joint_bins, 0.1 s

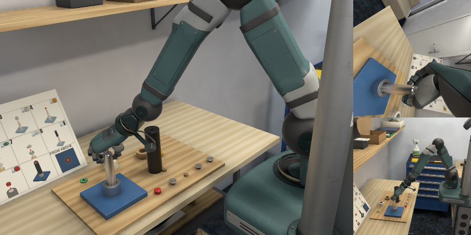R joints -30 22 126 -16 -46, 525 257 157, 49 -22 -84, 41 91 0, 24, tips 15 24 124, 21 65 126, 4 63 125. Torso joints 655. Base. Camera -250 625 665, 70 -57 -43, -65 -76 -5

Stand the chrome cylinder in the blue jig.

128 128 128 128 128 130 128 118 127 129 138 127 128 141 127 128 128 128 128
